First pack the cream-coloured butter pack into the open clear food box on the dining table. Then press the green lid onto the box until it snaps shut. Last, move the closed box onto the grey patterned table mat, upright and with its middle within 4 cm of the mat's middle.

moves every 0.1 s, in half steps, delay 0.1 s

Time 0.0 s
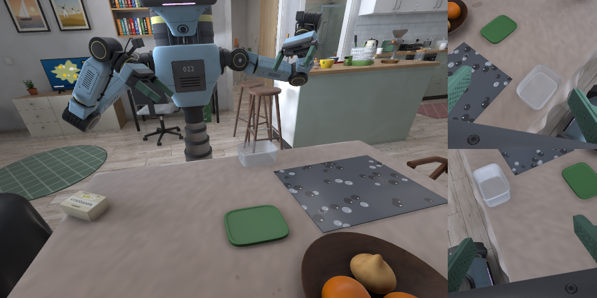C527 R453537412574565485490489401110e364556436 L557524440452565441434518573110e595541523

hold
R488508492500502500500
R470522478502504500500
R453536463502504500500
R440546454502506500478
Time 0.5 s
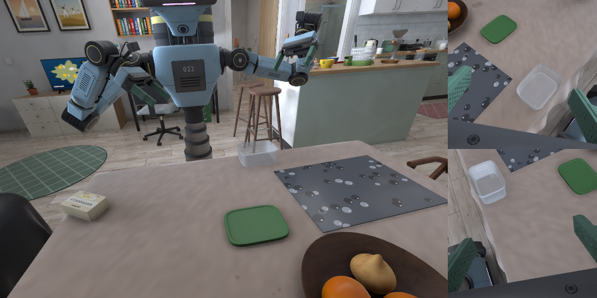C527 R448540409574565484488490401110e361558438 L557524440452565441434518573110e595541523

R434552451504508501500
R431554450504508501500
R431552448504508499500
R431552448502508500500e475512536
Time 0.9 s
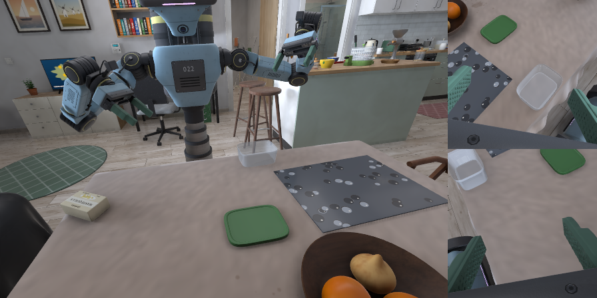C527 R434551398573566482483493402088e352561447 L557524440452565441434518573110e595541523

R431552450502508502500
R432554452504508501500
R431552450504508501500
R433552447502508502500
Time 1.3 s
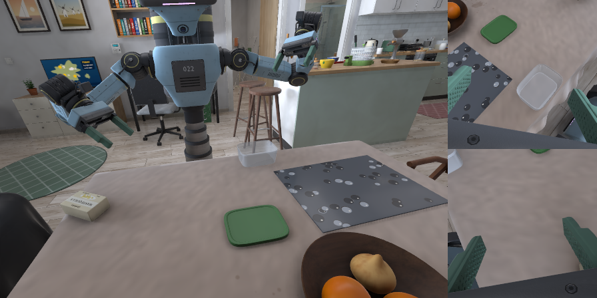C527 R419563387572566480477496403088e347563454 L557524440452565441434518573110e595541523

R433552449502508502500
R431554450504508501500
R431552450504508501500
R433550449502508502500
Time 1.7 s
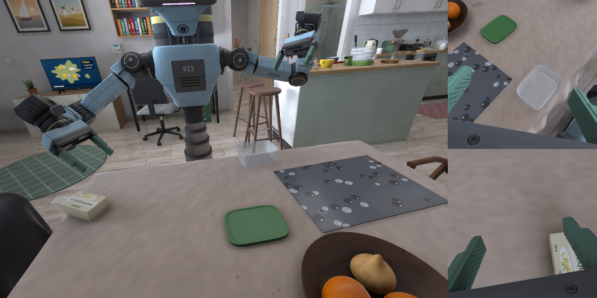C527 R404574376571567478472498404088e345563456 L557524440452565441434518573110e595541523

R440546454502508502500
R448540462502508500500
R461530472
R473522479500504502500
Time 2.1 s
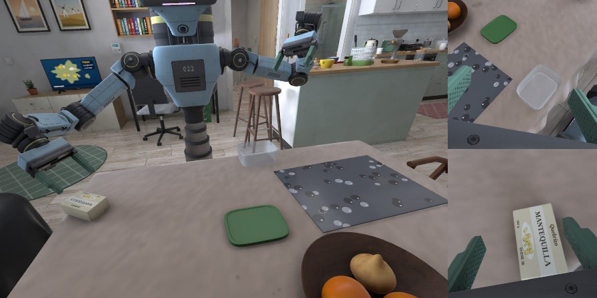C527 R390584366570567475467500406088e347562453 L557524440452565441433518573110e595541523

R485512487
R493504495
hold
R500500500
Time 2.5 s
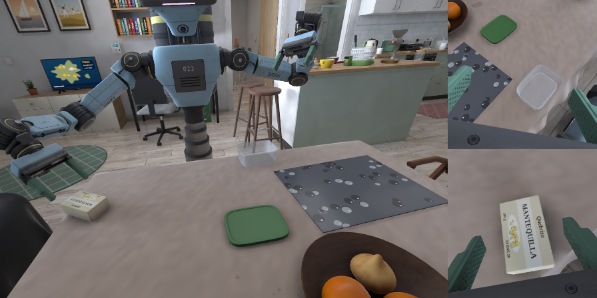C527 R388586364569567475466500406088e348562452 L557524440452565441434518573110e595541523

R500500500500500500497
R508512498e510512498
R520532496
R525548494
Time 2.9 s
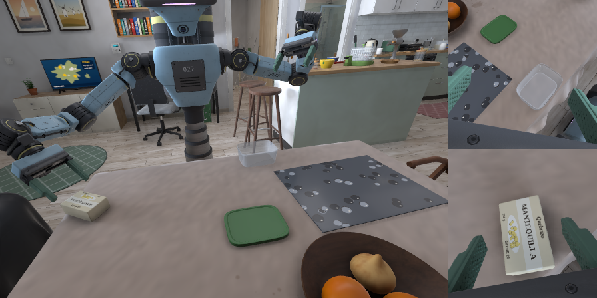C527 R390589364569567475466500406085e350564452 L557524440452565441434518573110e595541523

R523550495
R518544496
R510532498
R504520499
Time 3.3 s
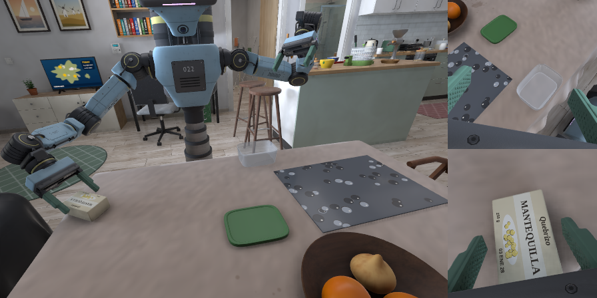C527 R394598363569567475466500406085e353566451 L557524440452565441434518573110e595541523

hold
hold
R500500500500500500476
hold
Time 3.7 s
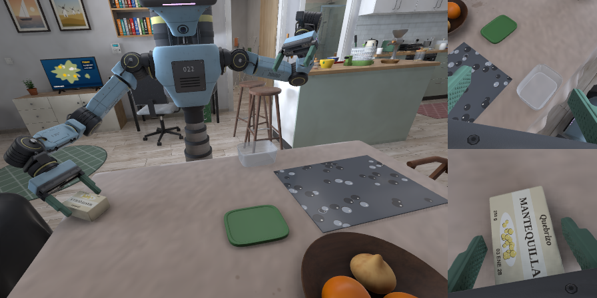C527 R394599363569567475466500406085e353567452 L557524440452565441434518573110e595541523

hold
hold
R500492500
R500468500
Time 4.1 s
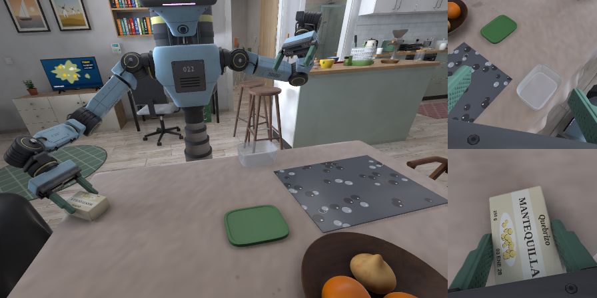C527 R394599363569568475466500406063e353567452 L557524440452565441434518573110e595541523

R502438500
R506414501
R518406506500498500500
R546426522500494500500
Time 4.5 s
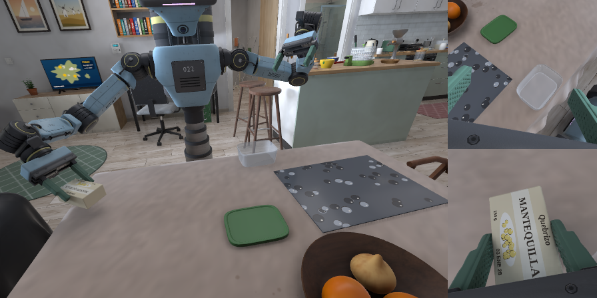C527 R396583364569568475466500406063e350562450 L557524440452565441434518573110e595541523

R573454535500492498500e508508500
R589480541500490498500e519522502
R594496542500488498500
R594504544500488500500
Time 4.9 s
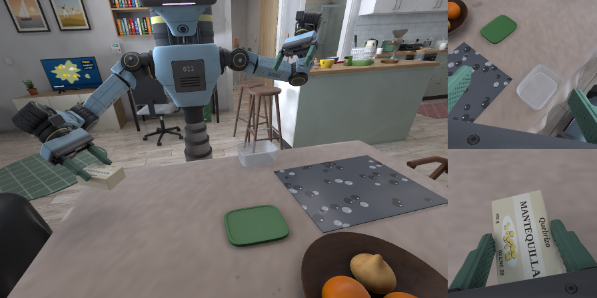C527 R414577372571567480473500404061e353565450 L557524440452565441434518573110e595541523

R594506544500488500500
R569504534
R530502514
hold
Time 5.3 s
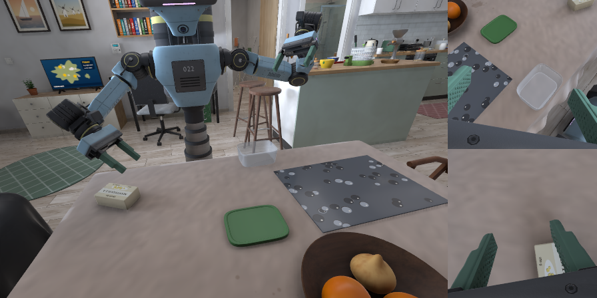C527 R428578379572568484478500402061e357568449 L557524440452565441434518573110e595541523

hold
R481506496500502500527
R459514491
R442520486500504502500
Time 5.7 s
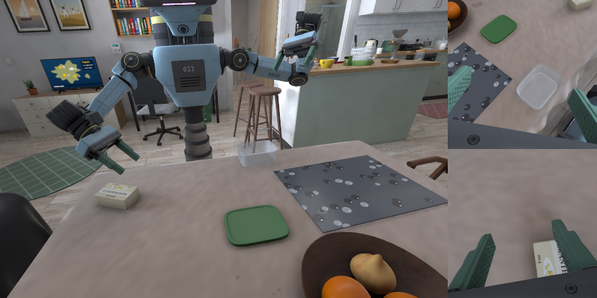C527 R425579378572568483477500403072e356568450 L557524440452565441434518573110e595541523

R437524483500504502500
R442522486500504502500
R450518489500504502500
R463512490
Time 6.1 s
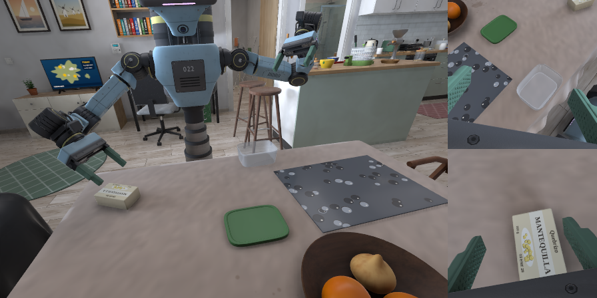C527 R411584375570569481474500403088e350566454 L557524440452565441434518573110e595541523

R476508493502502500500
R487504499
R496502499
hold
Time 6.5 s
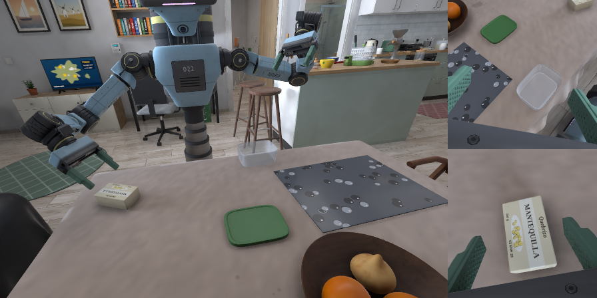C527 R408585374570569481473500404088e350566454 L557524440452565441434518573110e595541523

hold
R512522497498500500497
R521544495498500500497
R525554492
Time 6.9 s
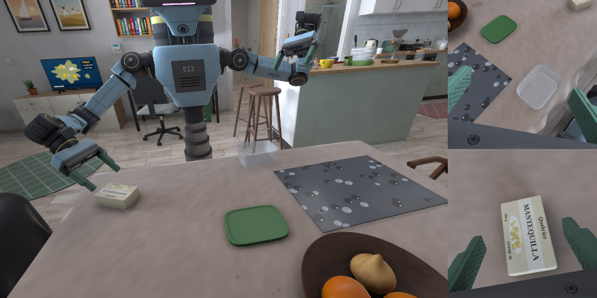C527 R410588373570569480473500404085e350566454 L557524440452565440434518573110e595541523

R521552493
R516542496
R508530498
R502516500
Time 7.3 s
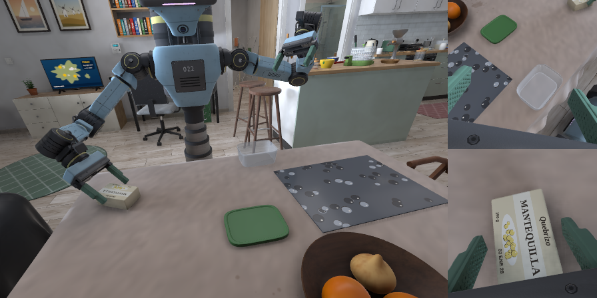C527 R414598372570569480473500404085e354570454 L557524440452565441434518573110e595541523

hold
R500500500
R500500500500500500476
hold
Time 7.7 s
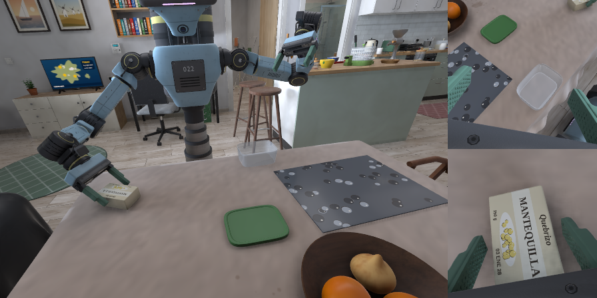C527 R414599372570569480473500404085e355571454 L557524440452565441434518573110e595541523

hold
hold
R500494500e506504499
R500470500
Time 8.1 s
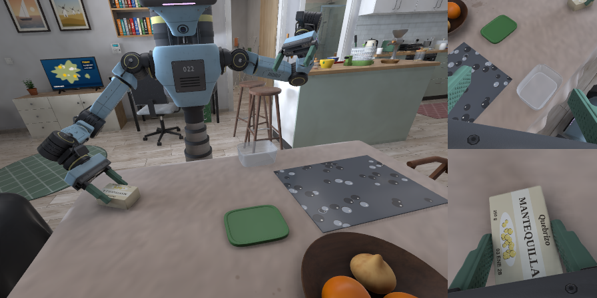C527 R414599372570569480473500404064e355571454 L557524440452565441434518573110e595541523

R502440500500500500496
R506414501
R516406507500498500500
R544426521500494500500
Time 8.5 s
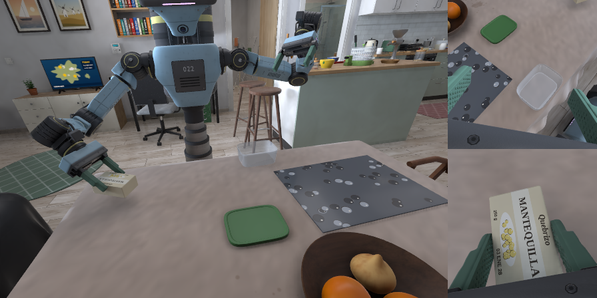C527 R415586373570569481474500404063e354568452 L557524440452565441434518573110e595541523

R573454533500492498500
R591480541500490498500
R594494542500488498500e536520488
R596500546500488500500e542524488
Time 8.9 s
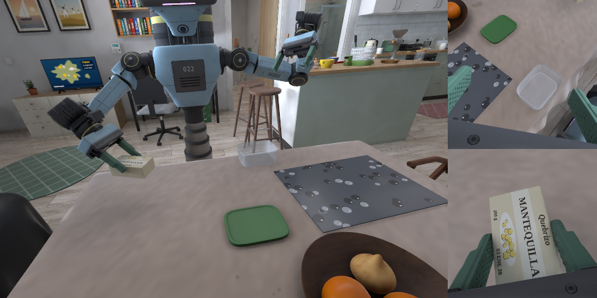C527 R431577380571569485480500402063e356567449 L557524440452565441434518573110e595541523

R594502546500490500500
R594502544500490498500
R594502544500488498500
R596502544500488500500
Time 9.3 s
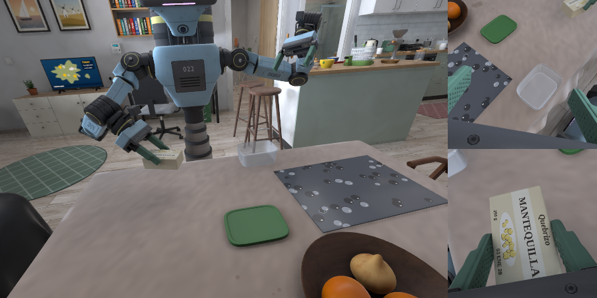C527 R452578390572569491488500401063e366571446 L557524440453565441434518573110e595541523

R596500546500488500500
R594502546500488500500
R592502545500490498500e565514489
R594502544500490498500e570514492
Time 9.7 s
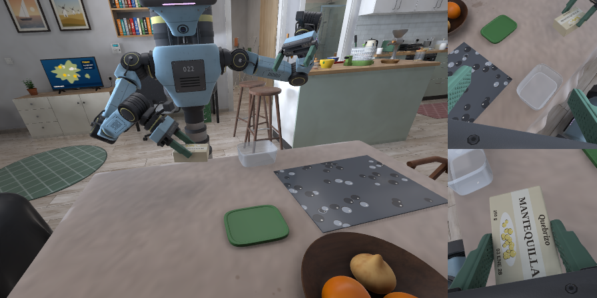C527 R473579399572569498497500400063e378574442 L557524440453565441433518573110e595541523

R594502544500488500500
R594500542500488500500
R594502544500490498500
R592502545500490498500
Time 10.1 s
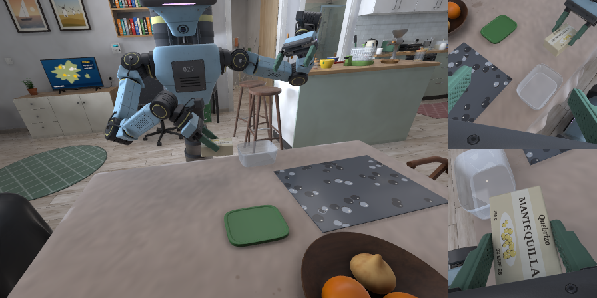C527 R494580409572569504505500400063e394575440 L557524440453565441433518573110e595541523

R592500545500490500500
R592502545500490500500e579494505
R592502543500488500500e580494509
R581500539500490498500
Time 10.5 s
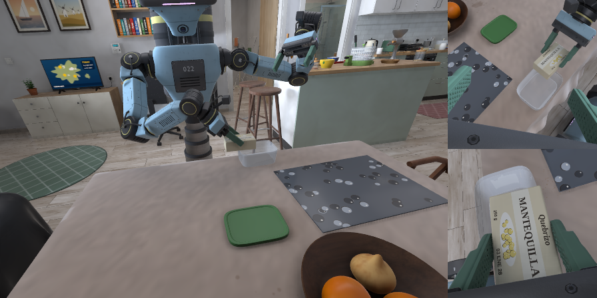C527 R514581419572569510513500401063e410574440 L557524440453565441433518573110e595541523

R569500532500492498500
R548500524
R532498515500496500500
R516498507
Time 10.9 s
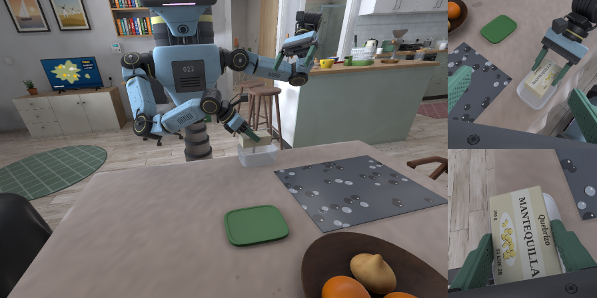C527 R528581425571569513519500402063e423572441 L557524440452565441433518573110e595541523

hold
hold
R500518498
R499538496
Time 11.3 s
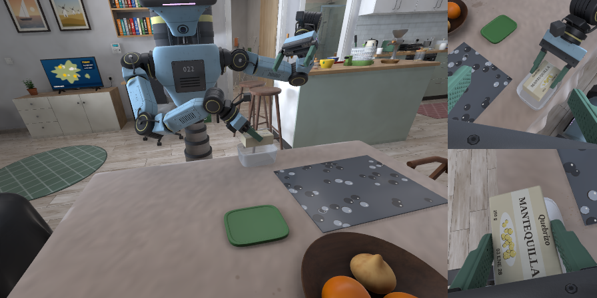C527 R529581426571569514519500402063e425571441 L557524440452565441434518573110e595541523

R499548496
R500546498
R498546500
R498544500
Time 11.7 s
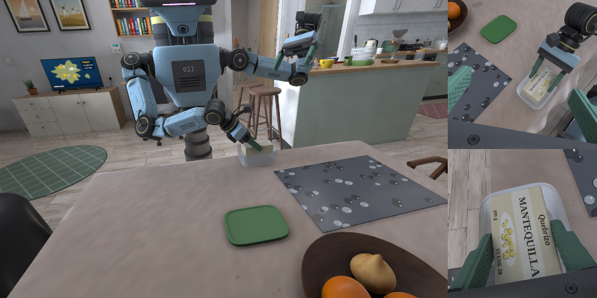C527 R529592425571569514519500402063e423574443 L557524440452565441434518573110e595541523

R500536498
R500526500
hold
R498502500
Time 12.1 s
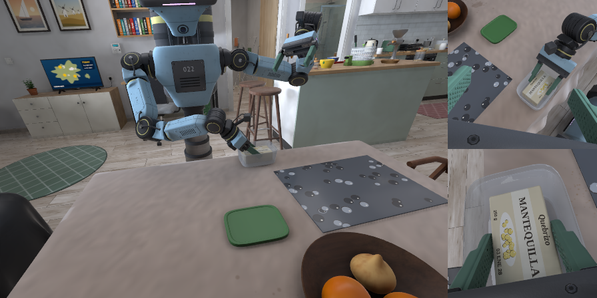C527 R529599425571569514519500402063e422577445 L557524440452565441434518573110e595541523

hold
R500500500
R500502500500500500510
R500502500500500500504
hold
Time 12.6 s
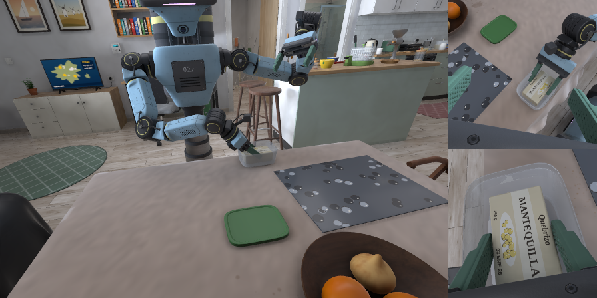C527 R529599425571569514519500402067e422577445 L557524440452565441434518573110e595541523

hold
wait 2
R500472500e506494499
R500442500
R498420498
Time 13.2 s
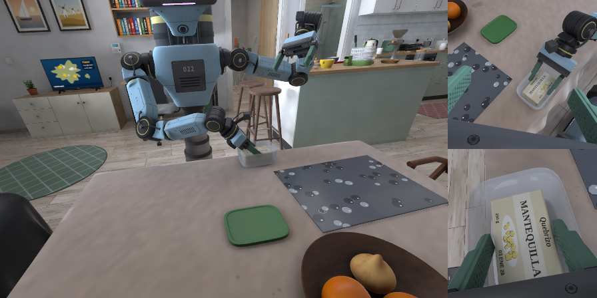C527 R529595425571569514519500402067e423576445 L557524440452565441433518573110e595541523

R489414496500502500500 L499504496
R464420488500508502500 L491522479501496504500
R437436477500514502500 L481542463500494508500
R417452469500518502500e444506486 L474560446500492510500
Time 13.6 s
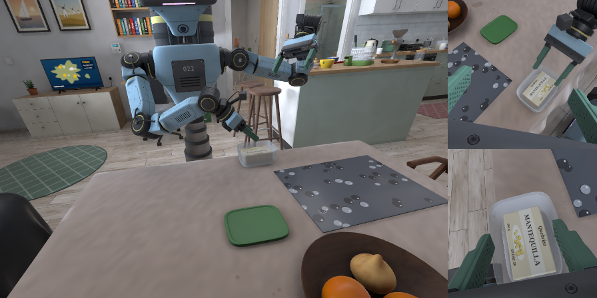C527 R524578423571569511515500401067e422571440 L555527437452564440432516571110e595541523

R411462467500520502500 L471570435501488512500
R408468465500520502500 L470576431501486512500
R406468466502520502500 L468574429499486513500e502494481
R406466466502520502500 L467568425499484513500e498514462
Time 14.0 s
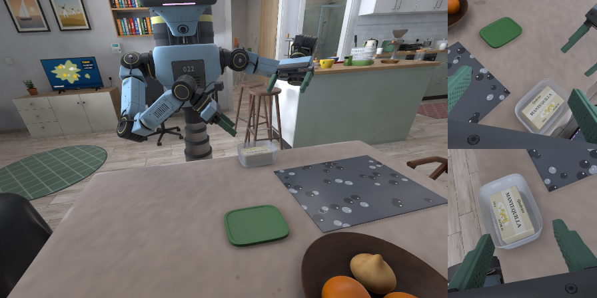C527 R504569416571570500500500400067e408572437 L549542423452560436425509566110e595541523

R408466465500522502500 L466562422499482513500e487542441
R406468466500522502500 L462556414500478510500e475564424
R406468466500520502500 L459546409500476508500
R406466464500520502500 L454536406499472506500
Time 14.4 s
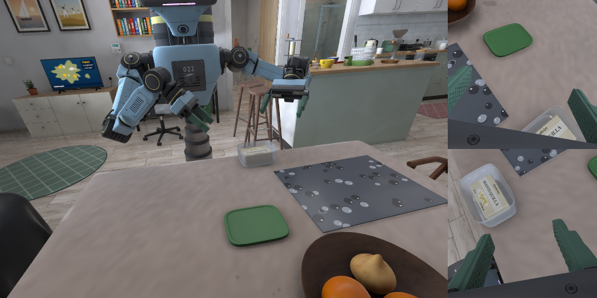C527 R483562409570571489484501401067e393571436 L541555405456556430416502554110e592549511

R406466464500522502540e443486503 L456526405499468504500
R406468466502522502540 L456516403498466502500
R407468468502520502538 L455508401498464500500
R406466466500520502500 L453504402500462500500
